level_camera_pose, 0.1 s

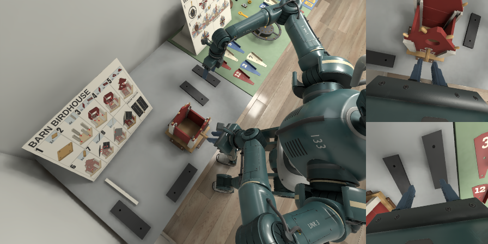R 210 734 577, -1 100 -7, 66 5 75, 63. L 194 692 217, -40 87 30, 60 0 80, 24. Base. Camera 819, 9 92 37, 99 -10 0
R552684394499600493566505575063 L549673304460587530560500580024 B500500500

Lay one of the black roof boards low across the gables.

R554686402500600499564501577063
